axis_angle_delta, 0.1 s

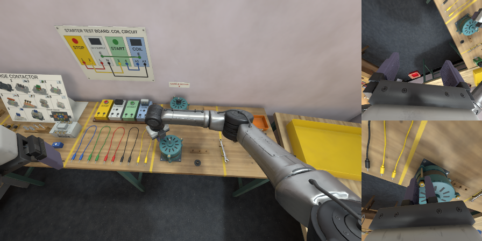R 572 -176 122, 0 0 -100, -3 -100 0, 17. L 448 143 493, 0 0 -100, 0 -100 0, 94. Base. Camera 218 -44 763, 47 -35 -81, -60 -80 0

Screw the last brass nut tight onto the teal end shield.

right position: 0.0 0.0 0.0; rotation: 0.00 0.00 1.00 29.5
left position: 0.0 0.0 0.0
base: 0.0 0.0 0.0
